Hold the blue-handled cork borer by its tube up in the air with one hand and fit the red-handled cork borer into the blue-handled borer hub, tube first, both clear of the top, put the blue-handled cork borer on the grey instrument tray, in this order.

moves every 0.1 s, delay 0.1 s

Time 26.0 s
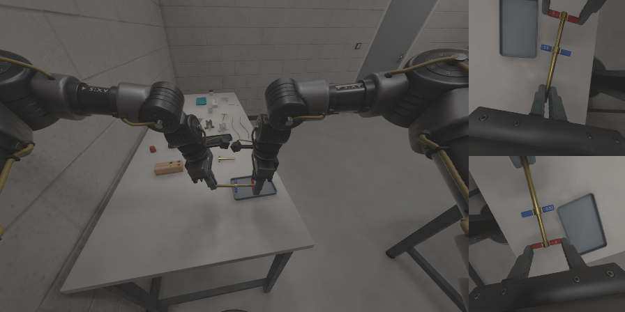C538 R515603337488599500499499600053e582520320 L482602337527596500502500400009e406520316

R476499499
R481499500
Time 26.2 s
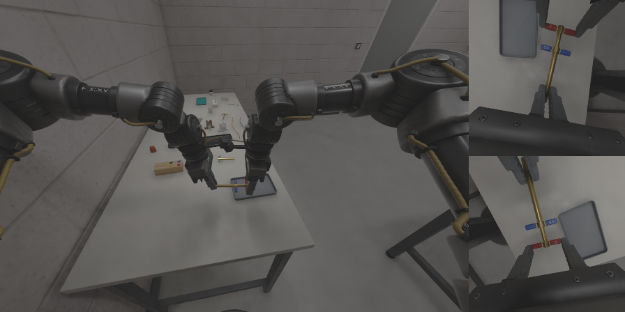C538 R508603337488599500499499600053e574520321 L482602337527596500502500400009e406520316

R486500500
R492500500
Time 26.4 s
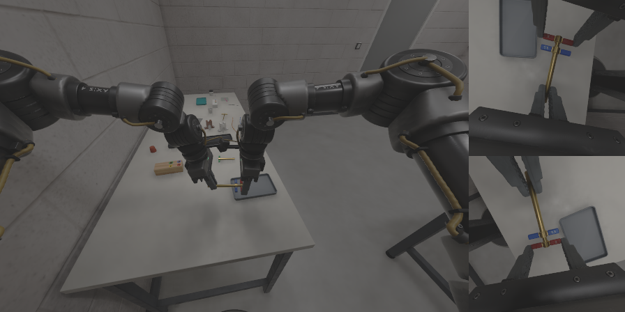C538 R505603337488599500499500600053e572520321 L482602337527596500502500400009e406520316

R495500500
R498499500
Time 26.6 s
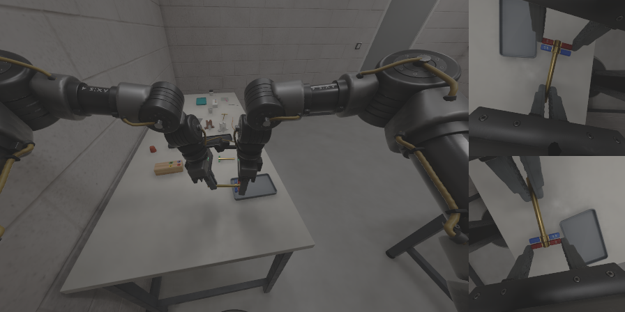C538 R504603337488599500499499600053e570521321 L482602337527596500502500400009e406520316

hold
hold
R499500500500500500519
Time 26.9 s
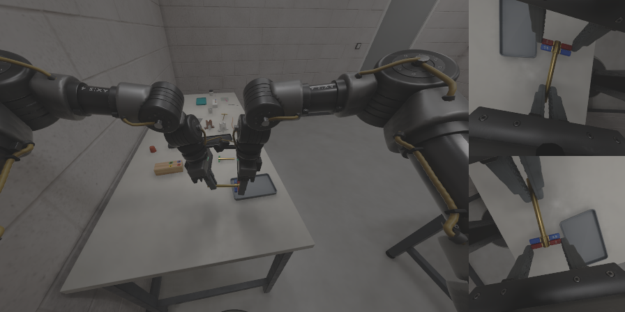C538 R504603337489599500499499600053e570520322 L482602337527596500502500400009e406520316

hold
hold
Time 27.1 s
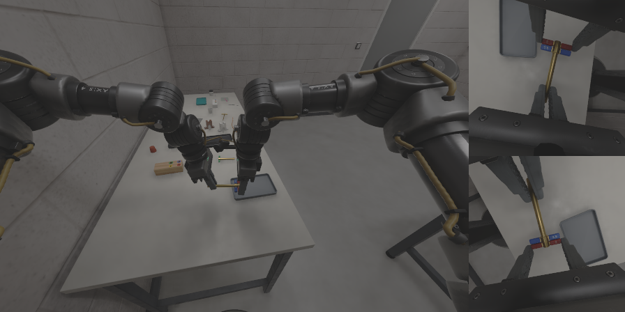C538 R504603337489599500499500600058e570520322 L482602337527596500502500400009e406520316

hold
hold
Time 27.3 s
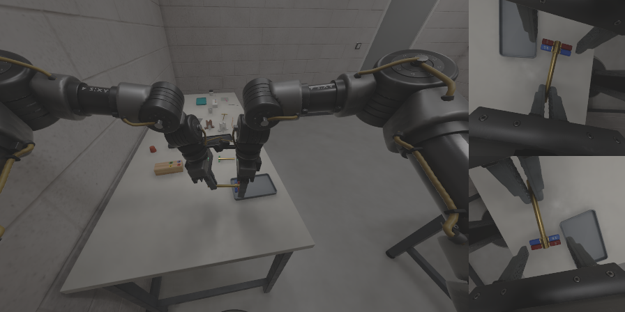C538 R504603337489599500499500600072e570520322 L482602337527596500502500400009e406520316

hold
R503499500
R507497500
R516495500
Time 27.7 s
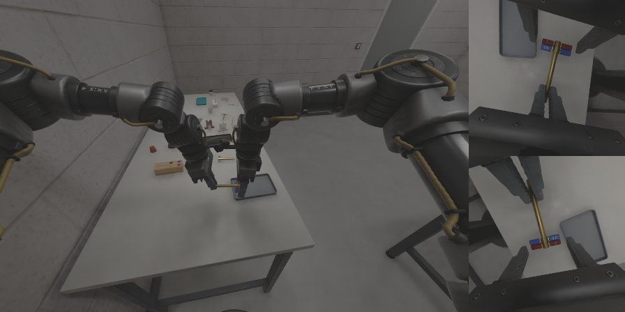C538 R504603337489599500499500600072e570520322 L482602337527596500502500400009e406520316

R527493500e527494494
R541492500e539493491 L504501503
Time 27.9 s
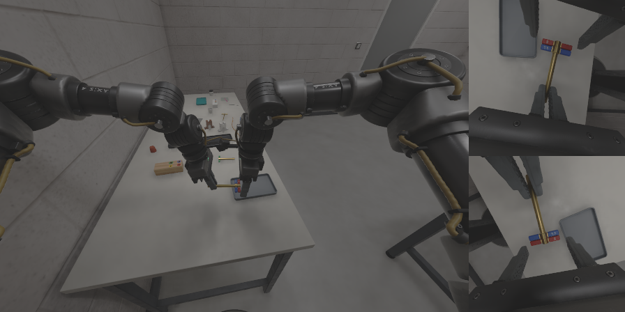C538 R508601337488599500499499600072e576519320 L482602337527596500502500400009e406520316

R551492500e548494487 L510502508500499499500
R558493500e551493483 L520505517500497498500e518504507
